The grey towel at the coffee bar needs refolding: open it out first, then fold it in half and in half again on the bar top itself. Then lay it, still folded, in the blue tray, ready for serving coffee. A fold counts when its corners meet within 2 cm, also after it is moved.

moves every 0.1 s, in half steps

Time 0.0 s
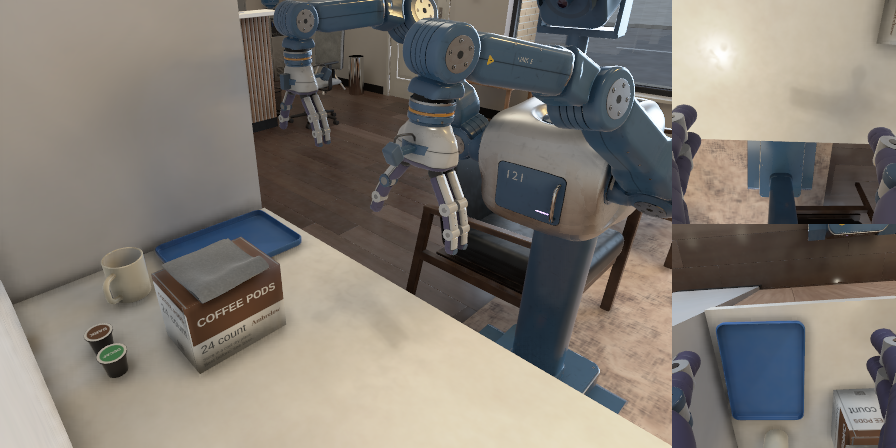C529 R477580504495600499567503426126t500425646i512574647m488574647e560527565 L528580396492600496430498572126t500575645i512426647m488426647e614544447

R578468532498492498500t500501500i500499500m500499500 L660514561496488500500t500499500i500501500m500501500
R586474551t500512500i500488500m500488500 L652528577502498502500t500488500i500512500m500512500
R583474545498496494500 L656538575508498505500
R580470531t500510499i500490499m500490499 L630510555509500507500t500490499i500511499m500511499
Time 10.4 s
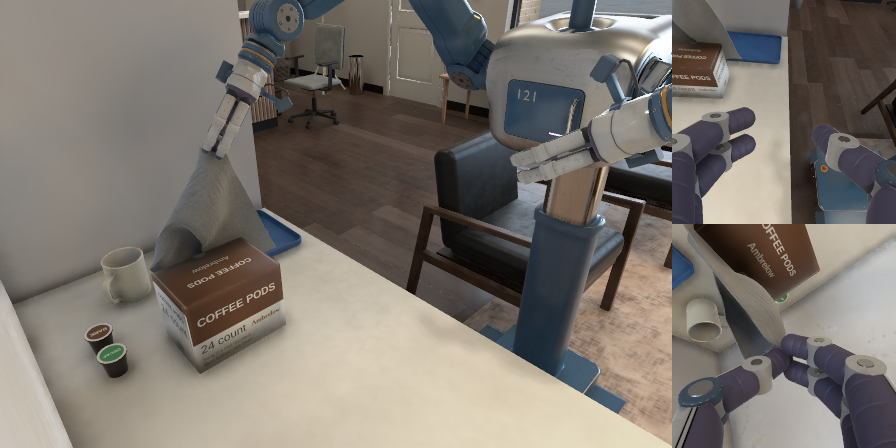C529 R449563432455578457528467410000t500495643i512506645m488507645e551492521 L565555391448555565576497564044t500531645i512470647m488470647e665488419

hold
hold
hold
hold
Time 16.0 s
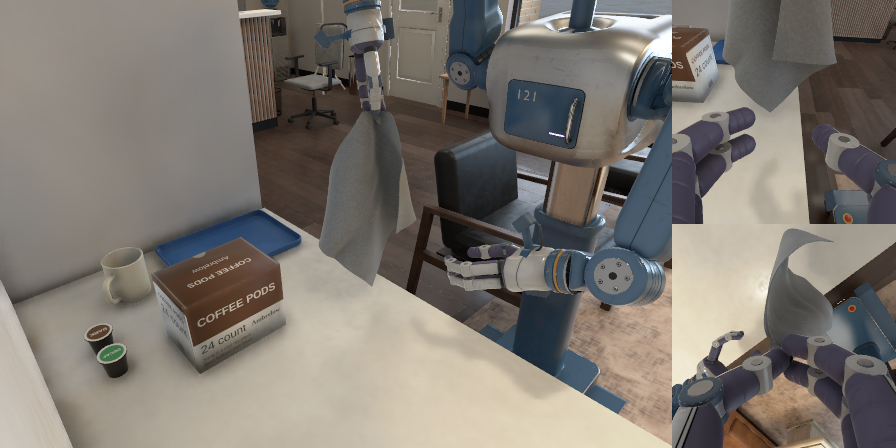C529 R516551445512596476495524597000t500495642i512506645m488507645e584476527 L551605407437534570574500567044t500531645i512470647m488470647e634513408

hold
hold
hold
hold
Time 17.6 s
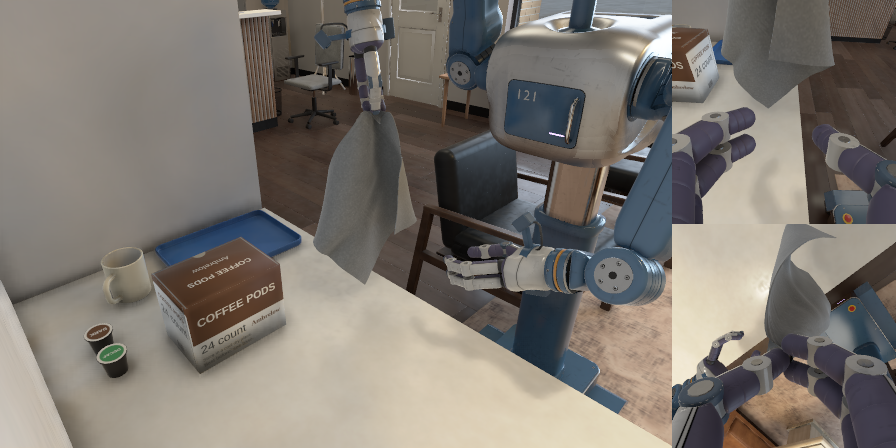C529 R516551445512596476495524597000t500495642i512506645m488507645e584476527 L551605408437534570574500567044t500531645i512470647m488470647e634512408

hold
hold
hold
hold
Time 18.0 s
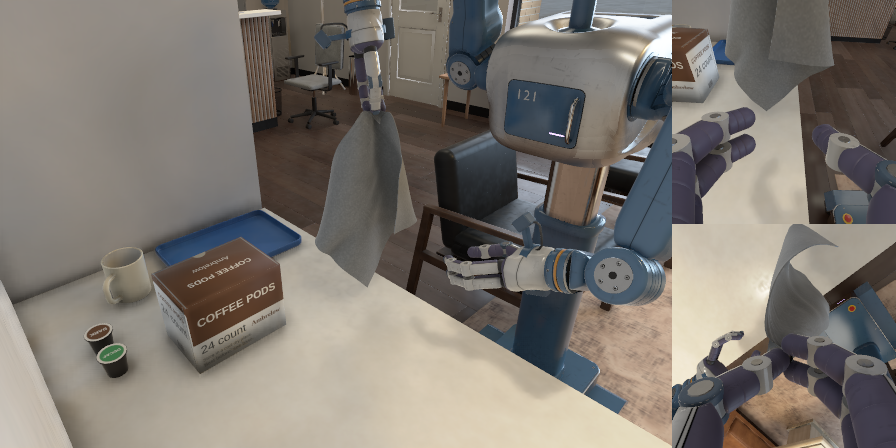C529 R516551445512596476495524597000t500495642i512506645m488507645e584476527 L551605408437534570574500567044t500531645i512470647m488470647e634512408

hold
hold
hold
hold
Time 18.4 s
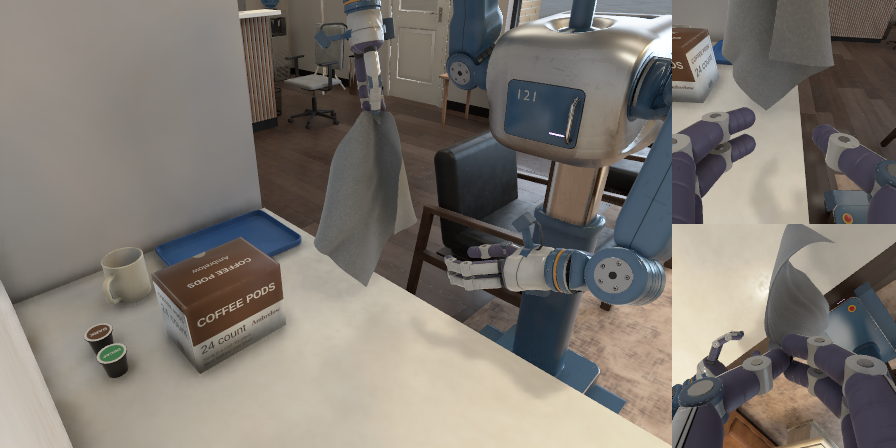C529 R516551445512596476495524597000t500495642i512506645m488507645e584476527 L551605408437534570574500567044t500531645i512470647m488470647e634512408

hold
hold
hold
hold
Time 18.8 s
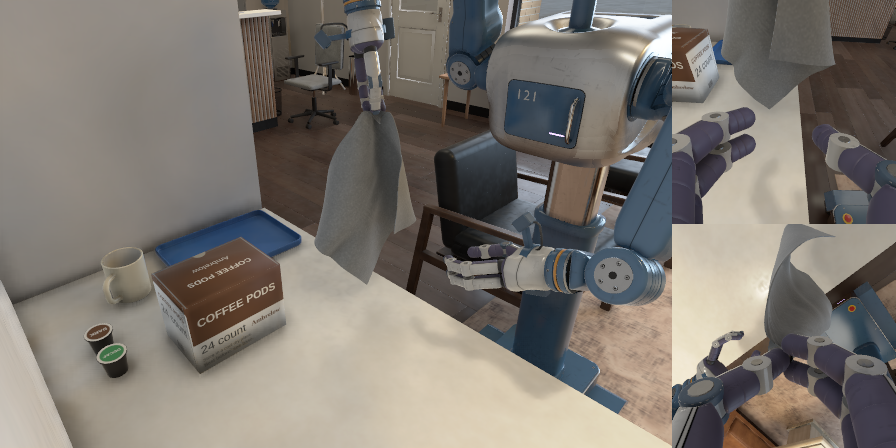C529 R516551445512596476495524597000t500495642i512506645m488507645e584476527 L551605408437534570574500567044t500531645i512470647m488470647e634512408

hold
hold
hold
hold
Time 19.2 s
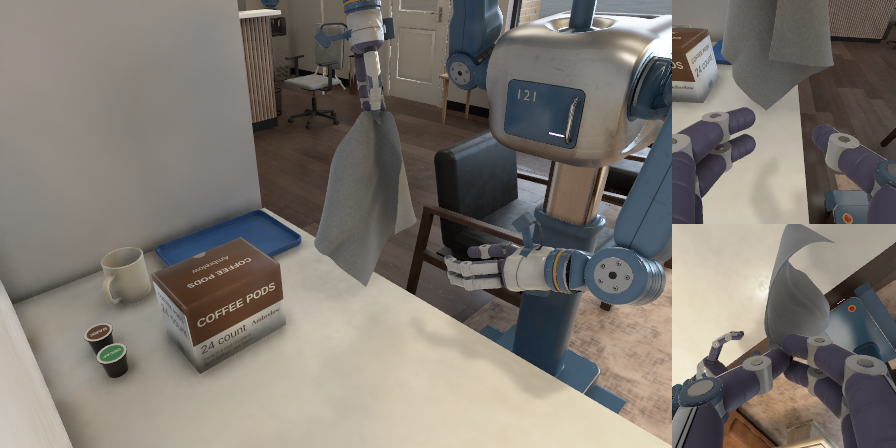C529 R516551445512596476495524597000t500495642i512506645m488507645e584476527 L551605408437534570574500567044t500531645i512470647m488470647e634512408

hold
hold
hold
hold
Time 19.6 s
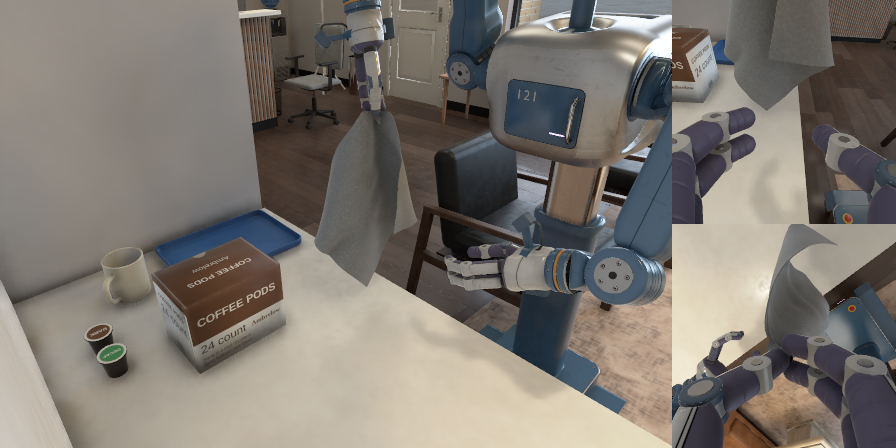C529 R516551445512596476495524597000t500495642i512506645m488507645e584476527 L551605408437534570574500567044t500531645i512470647m488470647e634512408

hold
hold
hold
hold
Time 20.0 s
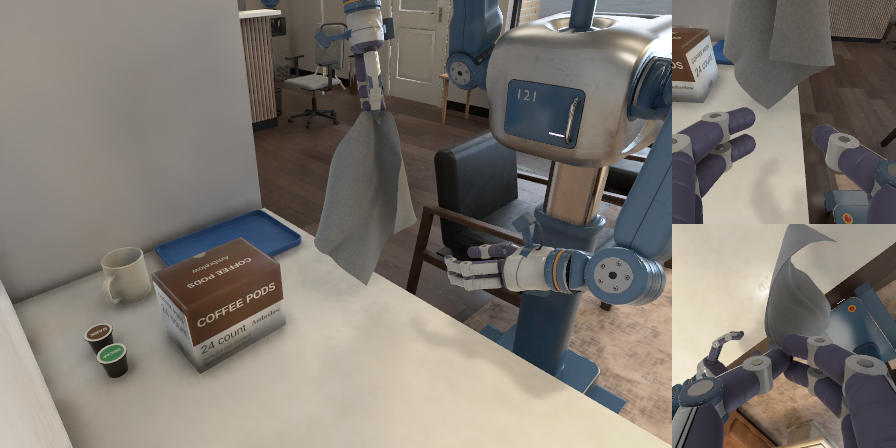C529 R516551445512596476495524597000t500495642i512506645m488507645e584476527 L551605408437534570574500567044t500531645i512470647m488470647e634512408

hold
hold
hold
hold
hold
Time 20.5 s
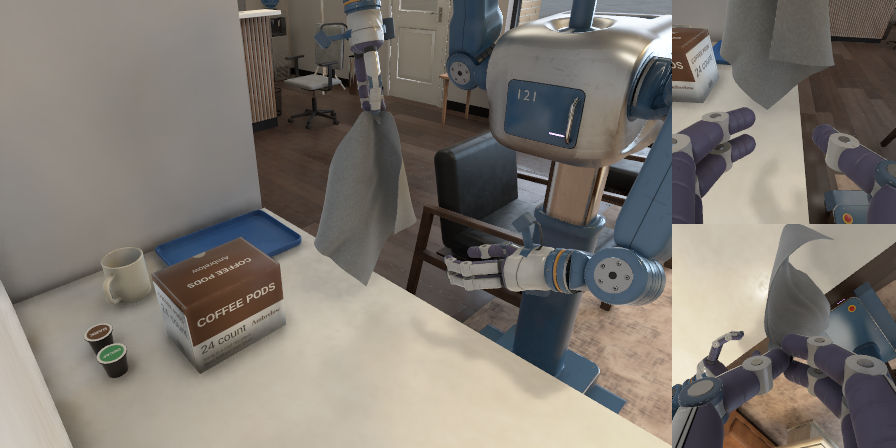C529 R516551445512596476495524597000t500495642i512506645m488507645e584476527 L551605408437534570574500567044t500531645i512470647m488470647e634512408

R574490582506492496500
R574490580504478500500
R572490576502462504500
R570490574502448506500
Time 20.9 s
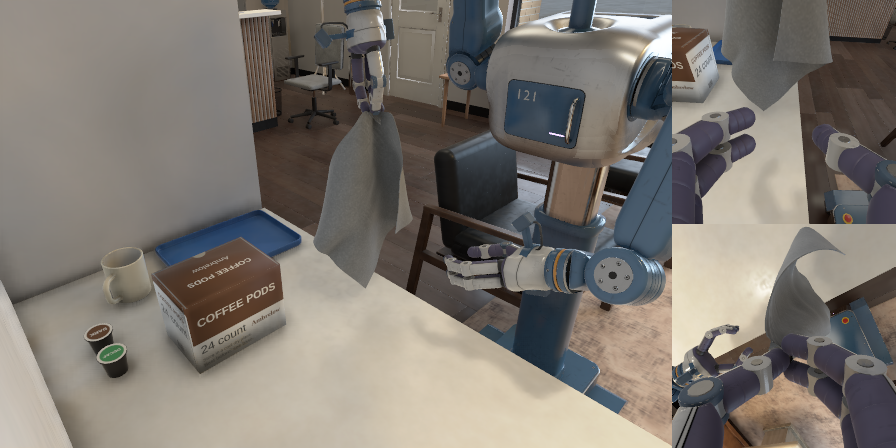C529 R515551444511597476473526593000t500495642i512506645m488507645e584477526 L551605408437534570574500567044t500531645i512470647m488470647e634512408

R568490574499440508500
R568490574499438510500
R570492576499436510500
R570492576499436510500
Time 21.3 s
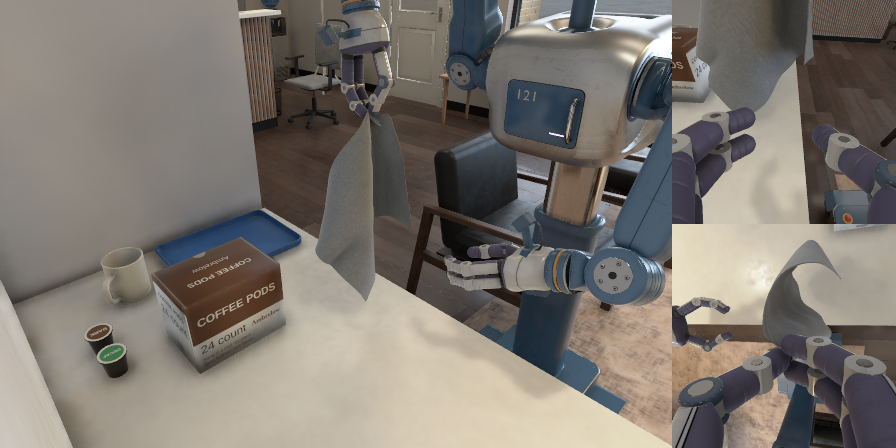C529 R514551441510597476431524568000t500495642i512506645m488507645e583477524 L551605408437534570574500567044t500531645i512470647m488470647e634512408

R570492576499436510500
R570492576499436510500
R570492578501436510500
R570492580501436508500m500485493
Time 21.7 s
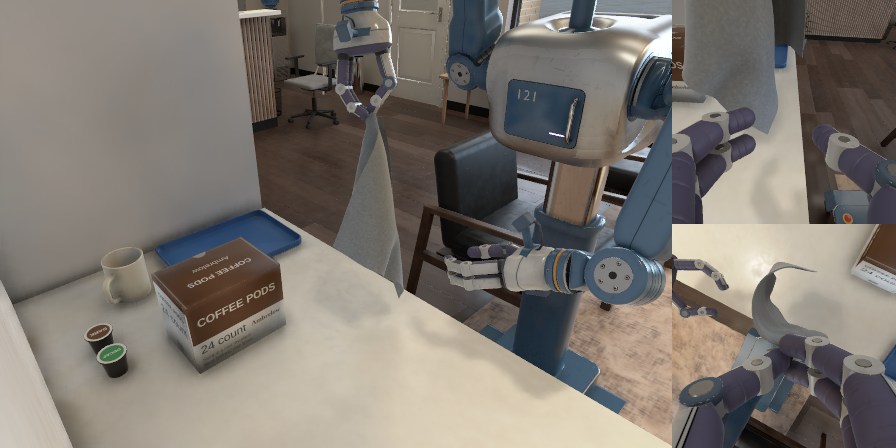C529 R512551439508597475405515526000t500496642i512505645m488507645e582478523 L551605408437534570574500567044t500531645i512470647m488470647e634512408

R570494580501436508500
R570494582501438510500
R572494582501438510500
R572494582501436508500t500516491
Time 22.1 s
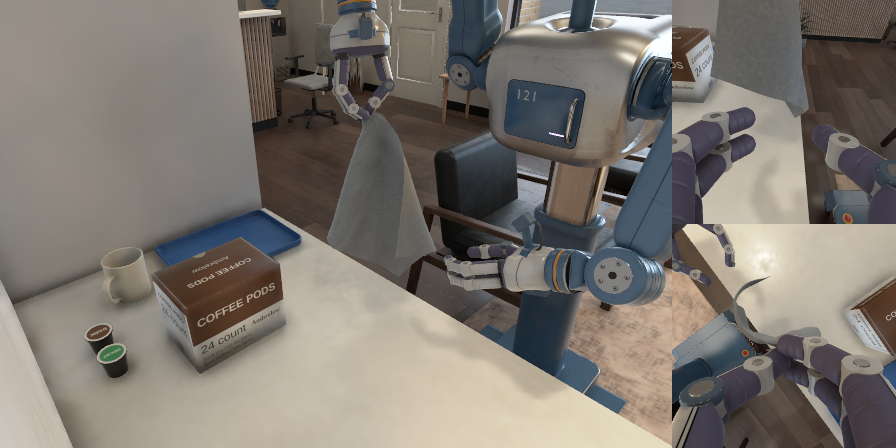C529 R511551436507596474402501479000t500496642i512503644m488507645e582479521 L551605408437534570574500567044t500531645i512470647m488470647e634512408

R571494584503436508500i500489494
R571494584503436508500
R571496584503436510500i500489494
R573496586503438508500
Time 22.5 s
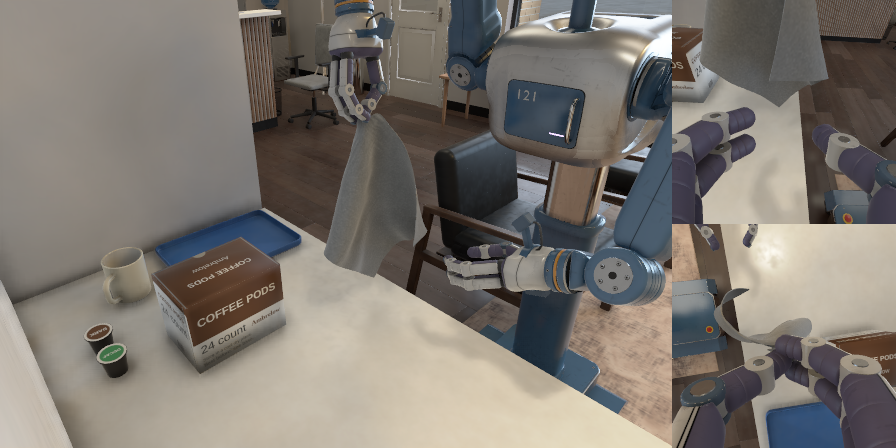C529 R510551433506596473424486436000t500497642i512502644m488507645e580480520 L551605408437534570574500567044t500531645i512470647m488470647e634512408

R573496588505436508500
R573496588505436508500
R573498588505438508500
R575500588505436508500
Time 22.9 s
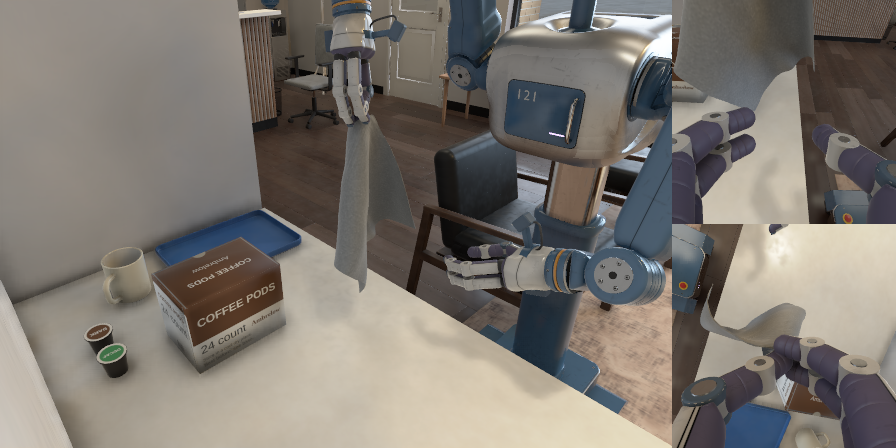C529 R508551431505596471465475410000t500498642i512501643m488508646e579481519 L551605408437534570574500567044t500531645i512470647m488470647e634512408

R575498590505436508500m500483492
R575498592505436508500
R577500592507436509500i500490495m500488494
R577502592507436509500
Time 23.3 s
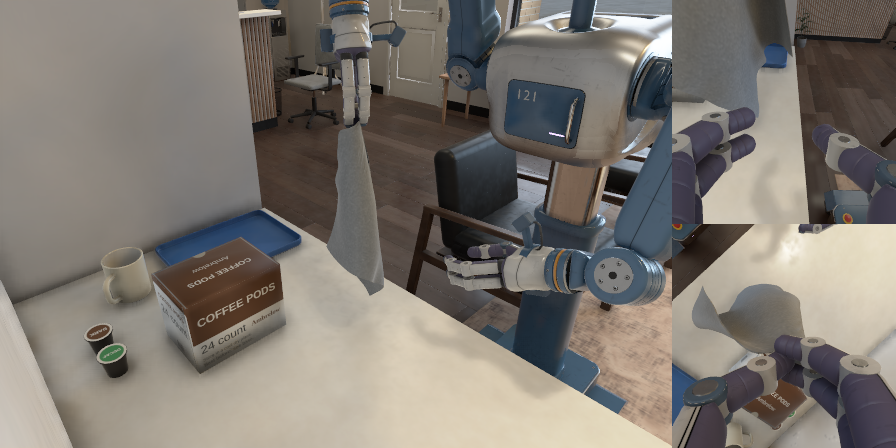C529 R507551428504595470515470406000t500499641i512501643m488503644e578482517 L551605408437534570574500567044t500531645i512470647m488470647e634512408

R577502594507438507500t500514492
R576500596508442505500
R578500599510456501500m500488494
R582502601512470497500
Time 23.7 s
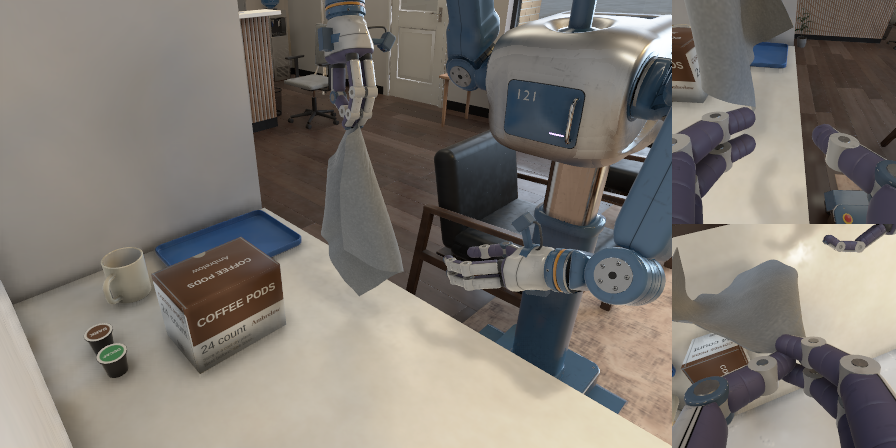C529 R505551426505595469553471420000t500500641i512502644m488503644e576483516 L551605408437534570574500567044t500531645i512470647m488470647e634512408

Ri500488494m500487494
R586502607515498489500
hold
hold
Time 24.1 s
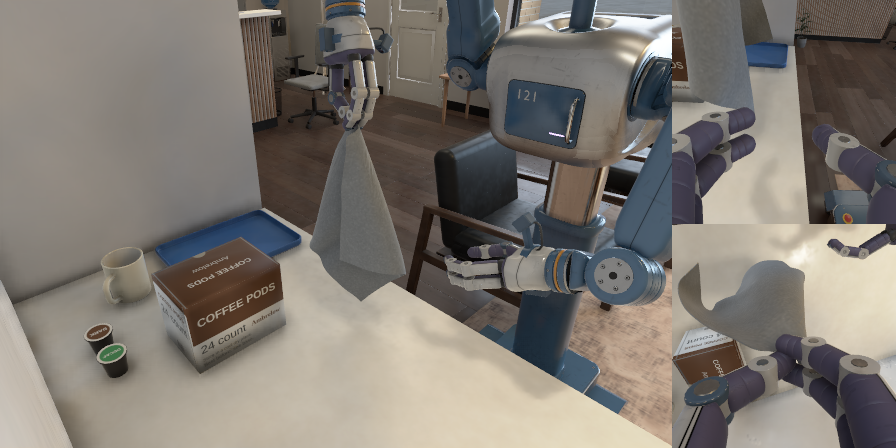C529 R506551426505595469558472424000t500500641i512502644m488503645e576483516 L551605407437534570574500567044t500531645i512470647m488470647e634512408

hold
hold
hold
R585500609
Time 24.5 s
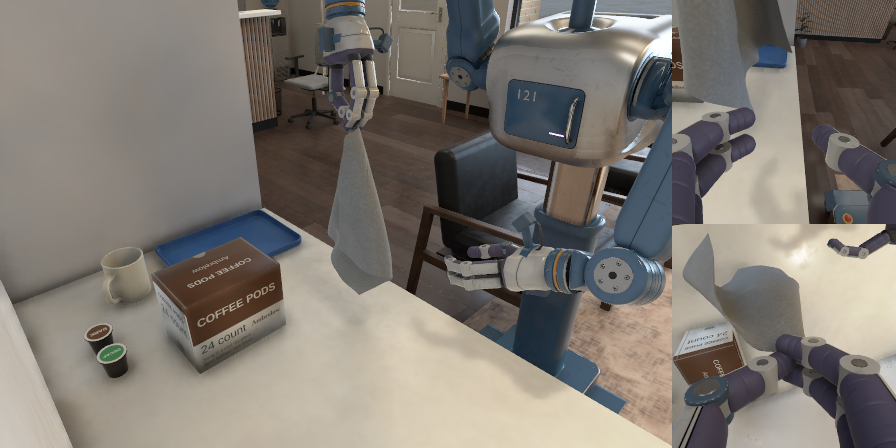C529 R506551426505595469558472423000t500500641i512502644m488503645e576483516 L551605408437534570574500567044t500531645i512470647m488470647e634512408

hold
hold
hold
R585502609
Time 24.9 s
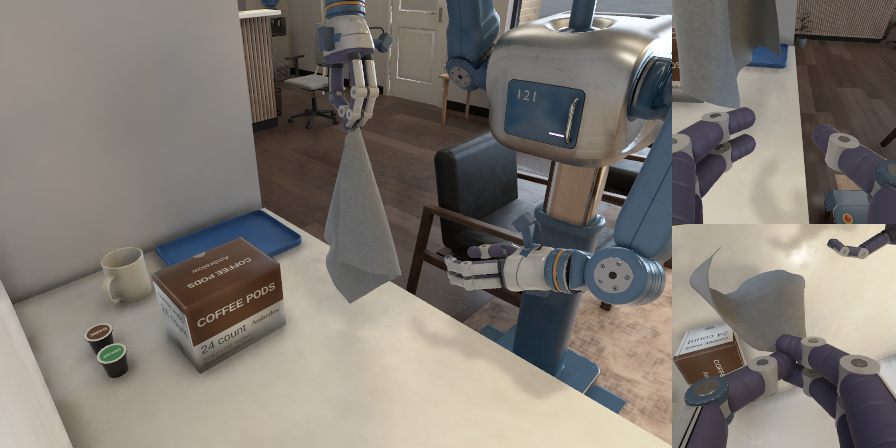C529 R506551426505595469558472423000t500500641i512502644m488503645e576483516 L551605408437534570574500567044t500531645i512470647m488470647e634512408

hold
hold
hold
hold
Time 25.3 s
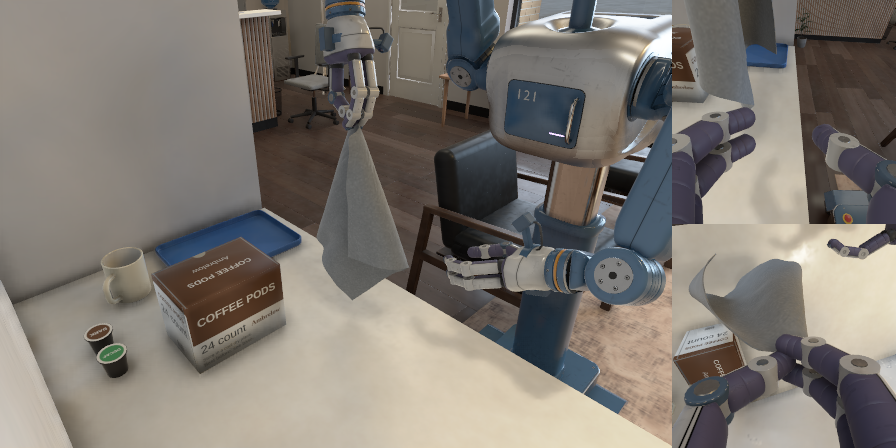C529 R506551426505595469558472423000t500500641i512502644m488503645e576483516 L551605408437534570574500567044t500531645i512470647m488470647e634512408

hold
hold
hold
hold
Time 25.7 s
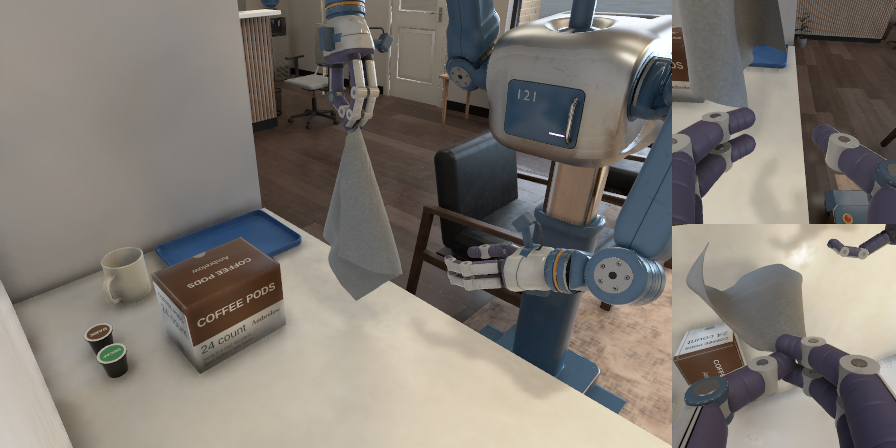C529 R506551426505595469558472423000t500500641i512502644m488503645e576483516 L551605408437534570574500567044t500531645i512470647m488470647e634512408

hold
hold
hold
hold
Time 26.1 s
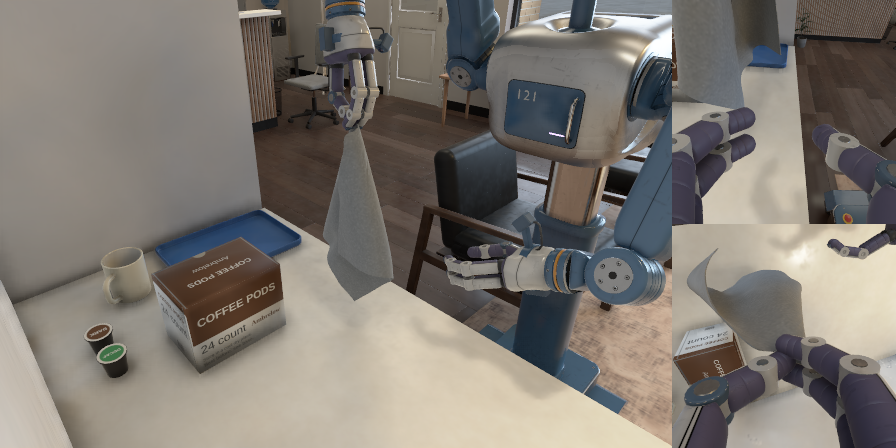C529 R506551426505595469558472423000t500500641i512502644m488503645e576483516 L551605408437534570574500567044t500531645i512470647m488470647e634512408

hold
hold
hold
hold
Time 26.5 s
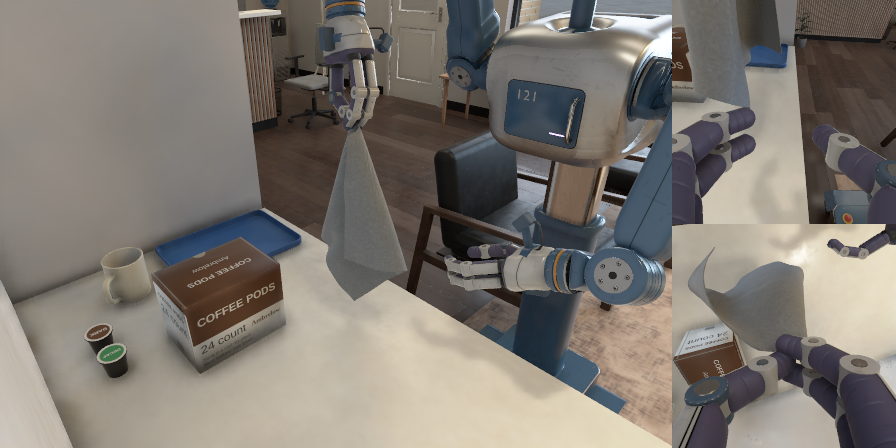C529 R506551426505595469558472423000t500500641i512502644m488503645e576483516 L551605408437534570574500567044t500531645i512470647m488470647e634512408

hold
hold
hold
hold
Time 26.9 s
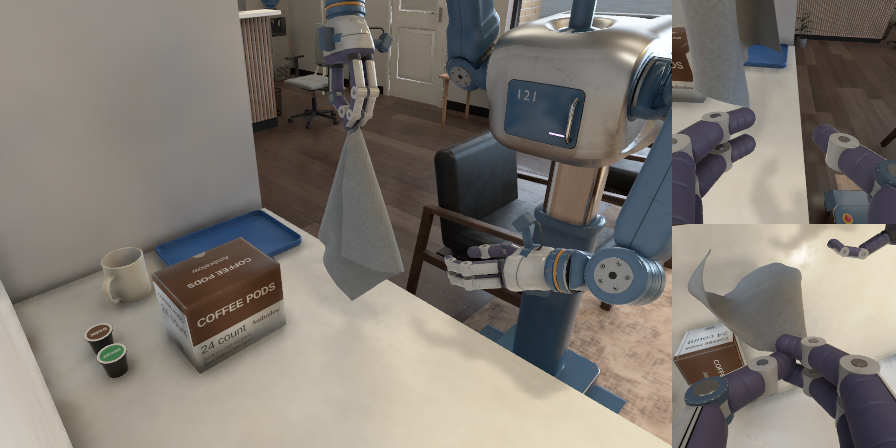C529 R506551426505595469558472423000t500500641i512502644m488503645e576483516 L551605408437534570574500567044t500531645i512470647m488470647e634512408

hold
hold
hold
hold
